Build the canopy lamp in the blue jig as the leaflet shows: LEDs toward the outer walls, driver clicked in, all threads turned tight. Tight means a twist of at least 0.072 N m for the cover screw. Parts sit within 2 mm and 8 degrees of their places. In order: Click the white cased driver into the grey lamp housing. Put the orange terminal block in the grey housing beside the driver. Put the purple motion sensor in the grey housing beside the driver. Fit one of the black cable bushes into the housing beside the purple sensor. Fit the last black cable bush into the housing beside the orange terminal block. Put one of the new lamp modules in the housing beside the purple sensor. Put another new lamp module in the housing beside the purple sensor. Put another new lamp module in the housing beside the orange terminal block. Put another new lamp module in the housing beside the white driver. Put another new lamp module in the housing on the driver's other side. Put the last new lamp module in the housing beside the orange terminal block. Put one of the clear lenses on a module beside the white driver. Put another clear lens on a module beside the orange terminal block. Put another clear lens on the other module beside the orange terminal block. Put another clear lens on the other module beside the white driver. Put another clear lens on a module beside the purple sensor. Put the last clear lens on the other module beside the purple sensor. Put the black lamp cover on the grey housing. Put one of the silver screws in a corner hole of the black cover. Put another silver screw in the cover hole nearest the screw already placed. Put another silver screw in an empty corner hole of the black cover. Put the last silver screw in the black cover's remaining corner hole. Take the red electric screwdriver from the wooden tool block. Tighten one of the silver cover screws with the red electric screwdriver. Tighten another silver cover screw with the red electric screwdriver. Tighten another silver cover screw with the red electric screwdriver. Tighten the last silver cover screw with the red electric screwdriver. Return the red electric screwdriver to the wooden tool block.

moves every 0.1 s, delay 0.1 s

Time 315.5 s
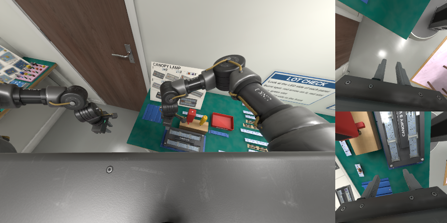C561 R501665323499600501477500403064e555573333 L411663312500600500501500400027e360562300

R500469520500470505500
R500475524499462506500
R501478525498459506500
R501478525497458507500
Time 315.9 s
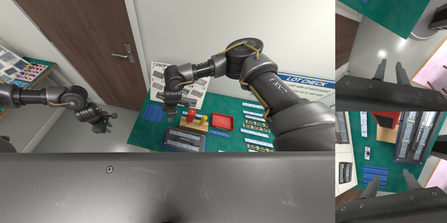C561 R501653331493600498522500402064e560560336 L411663312500600500500500400027e360562300

R501478525497459507500e509473502
R501479525496459506500
R502478525495458505500
R503478524494458505500
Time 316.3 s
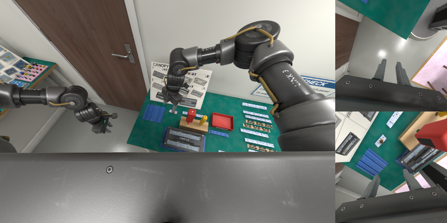C561 R501644342488598487572499431064e563550337 L411663312500600500501500400027e360562300

R503478524494458504500
R504479524494459503500
R503482520495465501500
R503486515496474500500
